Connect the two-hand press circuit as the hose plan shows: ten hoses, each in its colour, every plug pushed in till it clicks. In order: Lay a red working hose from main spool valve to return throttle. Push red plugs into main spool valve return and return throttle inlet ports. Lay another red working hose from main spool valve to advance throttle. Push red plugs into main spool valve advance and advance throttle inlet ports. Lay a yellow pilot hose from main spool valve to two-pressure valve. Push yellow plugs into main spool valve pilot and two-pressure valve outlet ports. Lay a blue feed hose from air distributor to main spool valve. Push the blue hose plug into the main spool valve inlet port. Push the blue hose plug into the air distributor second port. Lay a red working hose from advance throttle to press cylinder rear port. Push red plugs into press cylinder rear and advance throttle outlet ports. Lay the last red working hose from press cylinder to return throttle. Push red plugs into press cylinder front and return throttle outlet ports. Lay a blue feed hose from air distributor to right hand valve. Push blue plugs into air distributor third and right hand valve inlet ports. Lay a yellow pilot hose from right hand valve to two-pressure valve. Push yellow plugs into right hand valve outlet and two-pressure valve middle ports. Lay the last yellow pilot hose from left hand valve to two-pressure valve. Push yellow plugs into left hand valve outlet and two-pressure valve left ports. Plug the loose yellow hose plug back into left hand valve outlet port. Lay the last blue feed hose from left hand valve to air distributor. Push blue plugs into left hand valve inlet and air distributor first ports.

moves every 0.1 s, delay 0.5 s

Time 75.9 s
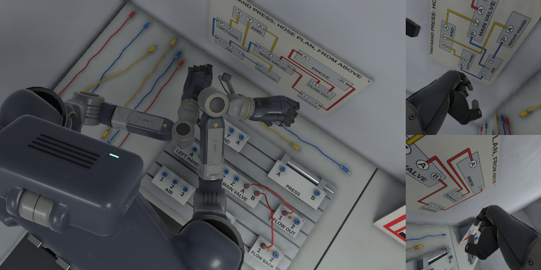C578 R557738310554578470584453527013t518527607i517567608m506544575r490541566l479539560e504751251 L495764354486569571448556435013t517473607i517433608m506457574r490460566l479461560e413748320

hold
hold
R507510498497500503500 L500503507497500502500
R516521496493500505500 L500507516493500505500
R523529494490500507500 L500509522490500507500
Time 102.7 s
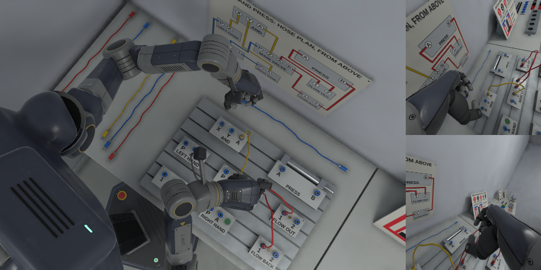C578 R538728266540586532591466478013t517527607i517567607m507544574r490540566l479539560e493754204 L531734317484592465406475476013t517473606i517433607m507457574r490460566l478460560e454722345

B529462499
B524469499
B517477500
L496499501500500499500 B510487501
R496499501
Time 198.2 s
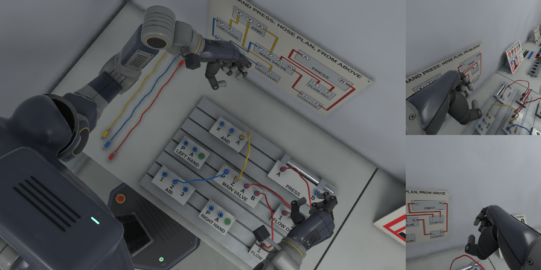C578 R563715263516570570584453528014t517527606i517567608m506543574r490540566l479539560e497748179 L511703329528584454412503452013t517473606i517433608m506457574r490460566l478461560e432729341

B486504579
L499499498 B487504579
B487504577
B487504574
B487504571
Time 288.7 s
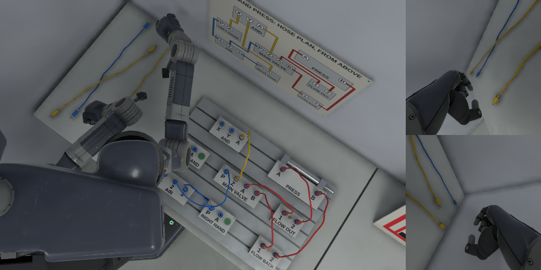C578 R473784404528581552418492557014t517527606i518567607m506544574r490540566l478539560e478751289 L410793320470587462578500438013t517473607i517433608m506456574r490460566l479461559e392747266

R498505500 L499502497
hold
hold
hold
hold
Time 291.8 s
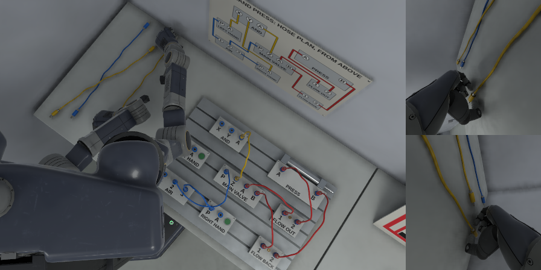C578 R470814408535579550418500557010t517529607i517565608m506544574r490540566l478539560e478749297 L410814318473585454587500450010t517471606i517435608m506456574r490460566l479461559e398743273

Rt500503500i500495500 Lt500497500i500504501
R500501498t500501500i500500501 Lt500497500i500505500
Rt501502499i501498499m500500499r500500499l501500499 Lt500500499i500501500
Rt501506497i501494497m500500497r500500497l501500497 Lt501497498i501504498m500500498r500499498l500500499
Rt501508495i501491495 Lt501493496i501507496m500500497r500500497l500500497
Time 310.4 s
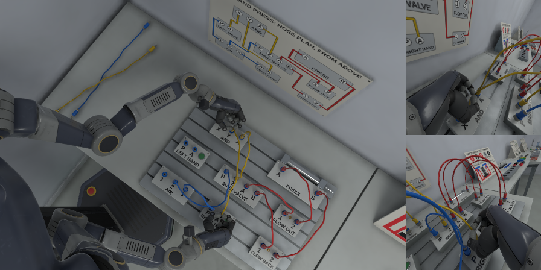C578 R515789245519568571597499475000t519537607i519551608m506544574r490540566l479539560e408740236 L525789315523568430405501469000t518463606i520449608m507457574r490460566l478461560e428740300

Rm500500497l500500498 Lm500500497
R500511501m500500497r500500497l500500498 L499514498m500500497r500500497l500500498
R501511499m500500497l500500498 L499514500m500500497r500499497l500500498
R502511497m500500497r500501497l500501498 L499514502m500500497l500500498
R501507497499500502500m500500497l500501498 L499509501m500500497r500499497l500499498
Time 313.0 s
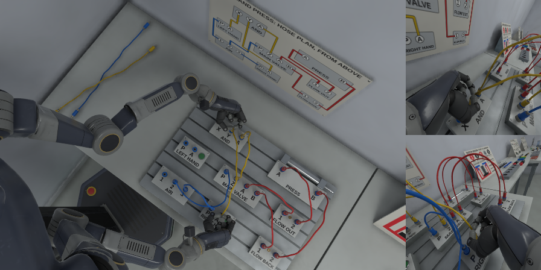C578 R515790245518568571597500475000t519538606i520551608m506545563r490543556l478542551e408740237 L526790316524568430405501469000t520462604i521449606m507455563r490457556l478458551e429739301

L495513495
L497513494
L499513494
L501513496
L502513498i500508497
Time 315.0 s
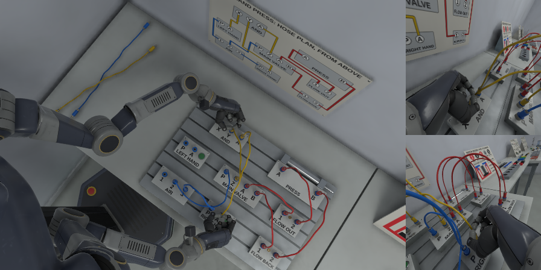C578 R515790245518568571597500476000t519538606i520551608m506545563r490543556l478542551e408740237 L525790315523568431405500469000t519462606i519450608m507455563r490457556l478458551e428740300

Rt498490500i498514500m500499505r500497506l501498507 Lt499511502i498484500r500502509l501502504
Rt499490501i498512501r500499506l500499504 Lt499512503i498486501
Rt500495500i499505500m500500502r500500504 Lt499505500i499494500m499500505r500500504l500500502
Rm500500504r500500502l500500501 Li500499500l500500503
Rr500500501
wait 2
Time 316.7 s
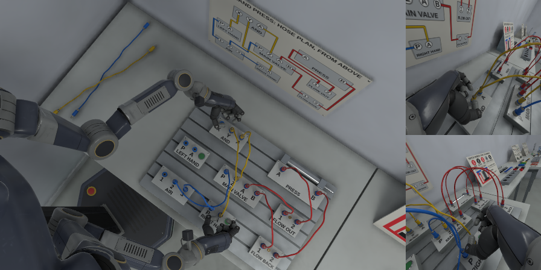C578 R515779242518571568598494480014t517527606i517567607m506543574r490540566l479539559e407740236 L518783317522572435407497465013t517473606i518433607m506457574r490460566l478461559e421745295

R503471501490489489500 L468478482508491510500
R504471506490489490500 L467477483508492510500
R506472509490490490500 L466478485508492510500
R508475513490489489500 L465479488508491510500
R509477517490489489500 L464479492508491511500
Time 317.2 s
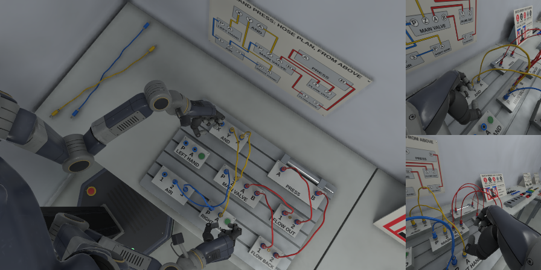C578 R515764238520580557596473503014t517527606i517567607m506543574r490540566l479539559e408742233 L501770308519585451416489447013t517473606i518433607m506457574r490460566l478461559e403751288

R509479518491490490500 L464480497509491511500
R509481520491490490500 L464481502509492511500
R509482522490489489500 L463482505508492511500
R509484521490489490500 L464483508508491510500
R508487520491490491500 L467485511508492509500e506497488
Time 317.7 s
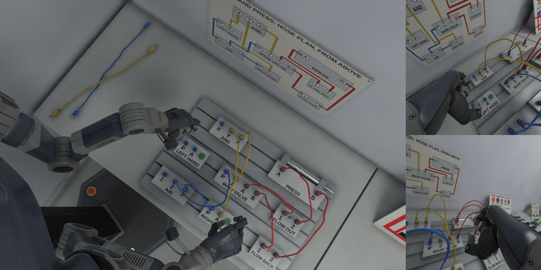C578 R520750244526585545586458530014t517527606i517567607m506543574r490540566l479539559e415747225 L482758302510594468429484432013t517473606i518433607m506457574r490460566l478461559e397753288

R508488519491491490500 L469486513508492509500e506492470
R507488518491491490500 L468486513508492510500e505487458
R506489516491490490500 L468488511508492511500e503485461
R506490515490489489500 L470489511509491512500e503487470
R506491515490490490500 L474490510509491511500e503490479
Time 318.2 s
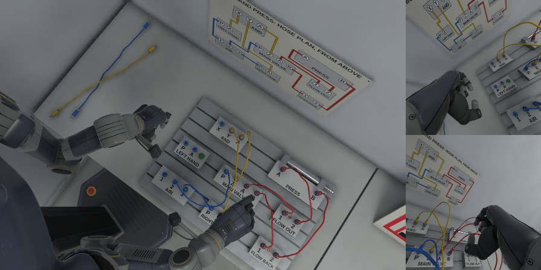C578 R525741255534587535568451554014t517527606i517567607m506543574r490540566l479539559e429752218 L462748306497599484444485418013t517473606i518433607m506457574r490460566l478461559e398752285

R505492514492491491500 L479492509507493509500e502492485
R503494510494493493500 L483494508505495507500e501494488
R500496505 L490496504
hold
hold
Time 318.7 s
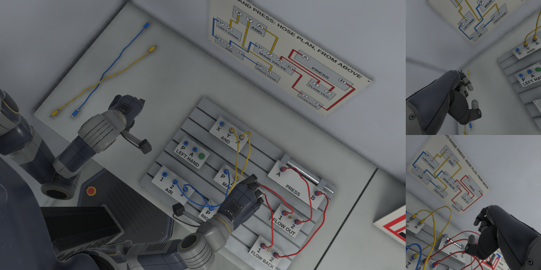C578 R530735264546585526546453575014t517527606i517567607m506543574r490540566l479539559e442755215 L446741313481598498462490408013t517473606i518433607m506457574r490460566l478461559e399746267

hold
B500500501
B500500508
B500500519
B500500532
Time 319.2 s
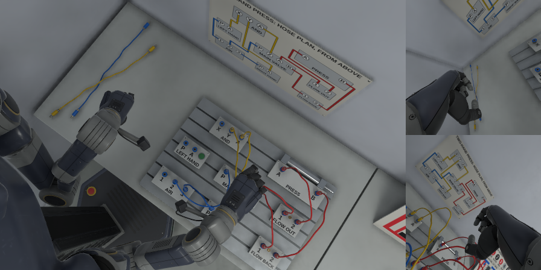C578 R532733267549584524539454580014t517527606i517567607m506543574r490540566l479539559e446755214 L441740315475597501466492406013t517473606i518433607m506457574r490460566l478461559e400744264

B500500543
B500500552
B500500560
B500500567
B500500572
B500500575
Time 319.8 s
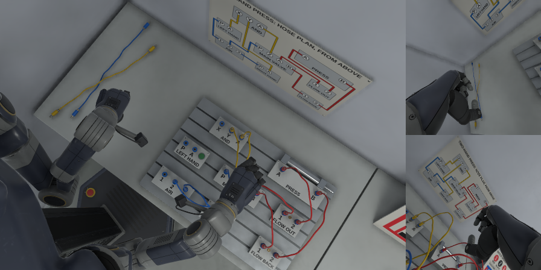C578 R530733276547584528533454582014t517527606i517567607m506543574r490540566l479539559e449755219 L436740318475597499473492404013t517473606i518433607m506457574r490460566l478461559e398744264

B500500576
B500500574
B500500570
L499500499 B500500565
B500500558
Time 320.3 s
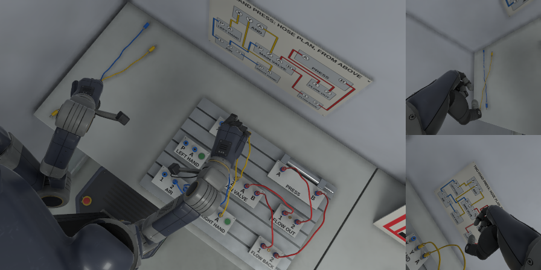C578 R518734308539584539511454588014t517527606i517567607m506543574r490540566l479539559e454755233 L417740325476597493498492400013t517473606i518433607m506457574r490460566l478461559e393744263

B500500549
B500500539
B500500528
B500500516
hold
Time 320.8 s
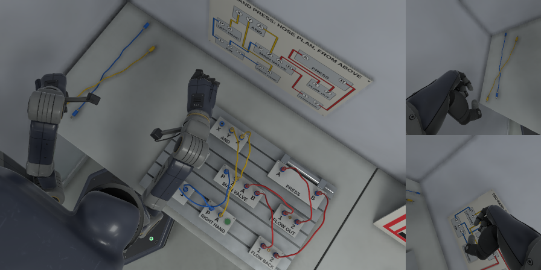C578 R497733338527584548487454588014t517527606i517567607m506543574r490540566l479539559e456755247 L395740327479597487525492403013t517473606i518433607m506457574r490460566l478461559e389744261

hold
R491507503499498498500 L490498498498497504500 B500500500
R481515508497496495500 L479497497496495508500e507496501
R473521512496495493500 L471496496495493511500e508496500
R468526514496494492500 L466496496495492512500e509495498
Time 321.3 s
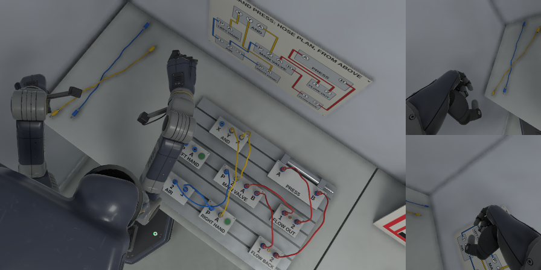C578 R485733348521584550477454586014t517527606i517567607m506543574r490540566l479539559e455755253 L386740326481597484536492407013t517473606i518433607m506457574r490460566l478461559e387744260

R465528515496494492500 L462498496495492513500e510492493
R463529516496494493500 L460502496494492514500e510490489
R463530516496494493500 L462513498494491514500e506492487
R464531516496494492500 L468524502495491514500e500497490
R464531517497494492500 L480534506495492514500e499498492
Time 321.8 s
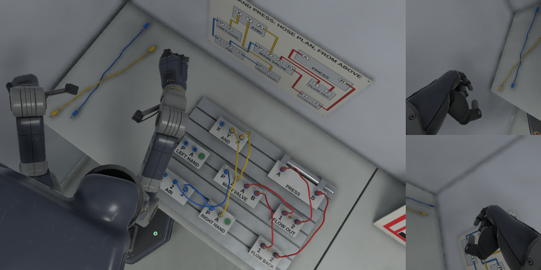C578 R477741352525584548469460586014t517527606i517567607m506543574r490540566l479539559e453755249 L376738324470592476545492411013t517473606i518433607m506457574r490460566l478461559e391742260

R465531519496494493500 L491541509495493513500e505495496
R469532521496494493500 L501544510496494510500e507495500
R474533523496494493500 L506544510498496506500e502500505
R481535527496493493500 L508544510499498503500e496505506
R488535530496493492500 L507544510500500501500e495506507
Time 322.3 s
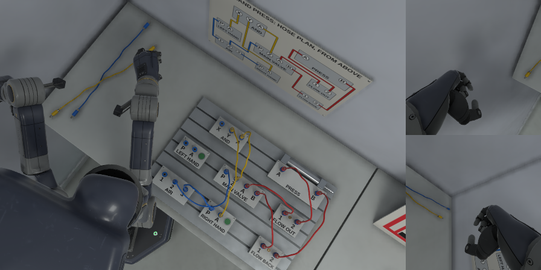C578 R458758361532584544454474585014t517527606i517567607m506543574r490540566l479539559e455755249 L356745324453579460561496420013t517473606i518433607m506457574r490460566l478461559e393739255

R497534533496494493500 L507544510
R505532534497494493500 L507543509
R510529533497495495500 L507539509
R511526530498497496500 L507535508
R511521525499498498500 L505530506
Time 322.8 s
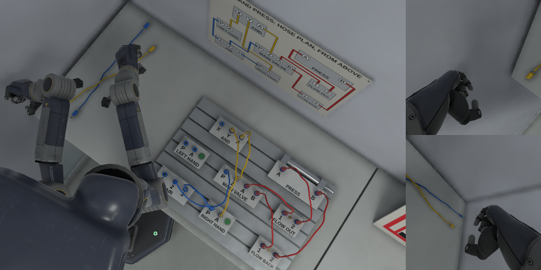C578 R444777375539582541441488580014t517527606i517567607m506543574r490540566l479539559e464754265 L357769329446569451567500426013t517473606i518433607m506457574r490460566l478461559e394739257

R510516520 L504525505
R508512515 L503520504
R505509511 L502514502
R502505506 L501507501
L500502500
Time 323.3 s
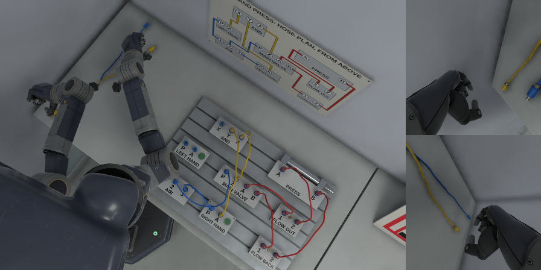C578 R447794393546580540434501575014t517526606i517567607m506543574r490540566l479539559e469748283 L361791335446569452567500426013t517473606i518433607m506457574r490460566l478461559e392742264

hold
hold
hold
R499509499 L498509499
R498519499500499500500 L497518498
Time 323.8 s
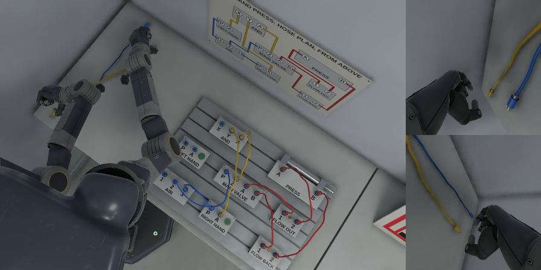C578 R451800400545580540433500575014t517526606i517567607m506543574r490540566l479539559e470745289 L363800337446569452567500425013t517473606i518433607m506457574r490460566l478461559e392743267

R497523499 L497523498
R497524499501499500500 L498525498
R498521499 L498521499
R499515499 L499515499
R499507499 L500508499
L500502499
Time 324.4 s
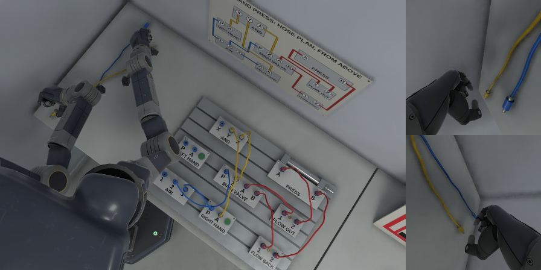C578 R450806400544580540433500574014t517526606i517567607m506543574r490540566l479539559e468745290 L362805336446569452567500425013t517473606i518433607m506457574r490460566l478461559e391744268

Rt500501501 Lt501500500
Ri500500501
Rt500504501i500496501 Lt501496500i500504500
Rt501505500
Ri501495500 Lt501496500i501505500
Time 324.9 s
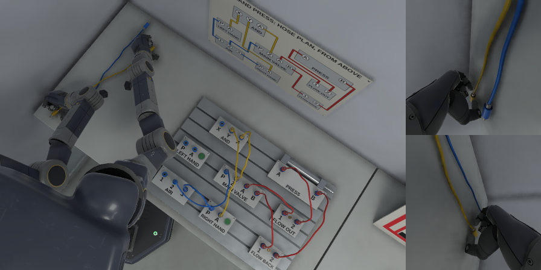C578 R450814400544580541432499574014t517527606i517567607m506543574r490540566l479539559e466744292 L362814336446569452567500425013t517473606i517433607m506457574r490460566l478461559e389745271

Ri501495500 Li501505500
Ri501495500 Lt500498500
Rt500501500i500495500 Li500505500
Rt500502500i500495500 Lt500498500i500504500
Rt500503500i501495500 Lt500497500i500504500
Rt500501499i500499499 Lt500497500i500505500
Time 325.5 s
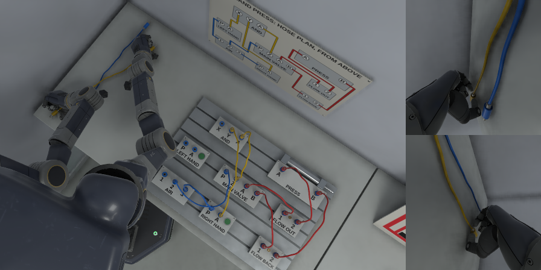C578 R449814400544580541432499573007t517531606i518563608m506543574r490540566l479539559e466744292 L362814336446569452567500425008t517469606i518436607m506457574r490460566l478461559e389745271

Rt501504497i501496497m500500498r500500498l500500498 Lt500501500i500502500
Rt501508495i501493495m500500497r500500497 Lt501498499i501503499r500500499
Ri502492496m500500497l501500497 Lt501495497i501505497m500500497r500500497l501500498
Rt501509496i502491496m500500497r500500497 Lt502491496i502508496
Rm500500497r500500497l501501497 Lt501492496m500500497r500500497l501499497
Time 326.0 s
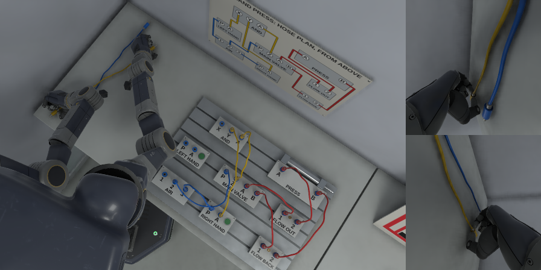C578 R449814400544580542432499573002t517533607i519557608m506543574r490540566l479539559e466744292 L361813336446569452567500425002t517466606i518441608m506457574r490460566l478461559e389745271

Rm500500497 Li502509496m500500497r500500497
Rm500500497r500500497l500500498 L501501499i501509496m500500497l501500498
Rm500500497l500500498 Lt501492497m501500497r500500497l500500498
Rm500500497r500501497 Lt501492496m501500497l500500498
hold
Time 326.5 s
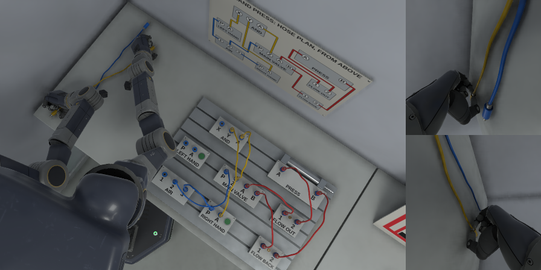C578 R449814400544580541432499574002t518534606i519558607m507543570r490540562l479539556e466744292 L361813336446569452567500425001t518465606i519442607m506457571r490460563l479461557e389745271

Rm500501498l500501498 Lm500500497r500499497l500499498
hold
Rm500501498r500501499
Lm500499499r500499499l500499498
hold
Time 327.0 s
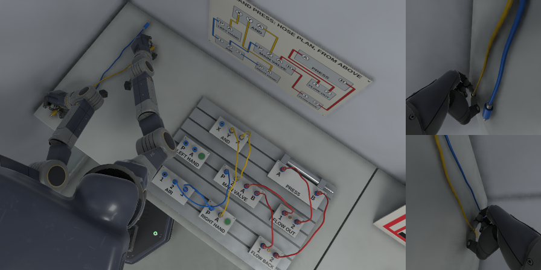C578 R449814400544580541432499574002t518534606i519557608m507543565r490541558l479540553e466744292 L362813336446569452567500425001t518465606i519442608m507457566r490460560l479460554e389745271

Rr499501499l500501500 Le492504502
Lm500499499r499499499e483509503
L500501499e480511504
Le480510505
Le481508506
Le482507507
Le483507507
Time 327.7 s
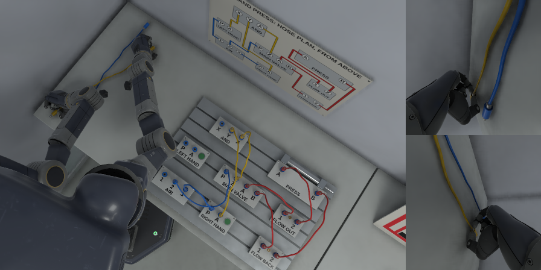C578 R449814400544580541432499574002t518534606i519557608m507545563r490542556l478542551e466744292 L362813336446569452567500425001t518465606i518442608m507456563r490458556l478458551e386747271

Le485506507
Le486504507
Le488503507
hold
hold
